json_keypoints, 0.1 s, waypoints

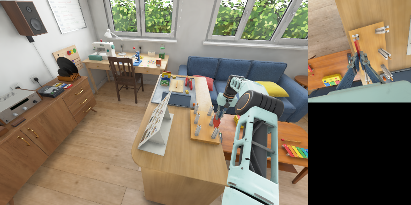R 691 -151 186, -1 1 -100, -2 100 1, 5. Base. Camera 3 154 810, 75 17 -63, 22 -98 0
{"arm": {"points": [693.0, -151.7, 305.9, 691.5, -163.3, 185.9, 691.0, -138.8, 186.0]}, "base": [0.0, 0.0, 0.000]}

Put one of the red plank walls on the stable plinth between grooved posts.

{"arm": {"points": [692.6, -151.2, 280.9, 691.4, -161.1, 160.9, 691.1, -141.0, 161.0]}, "base": [0.1, -0.2, 0.000]}
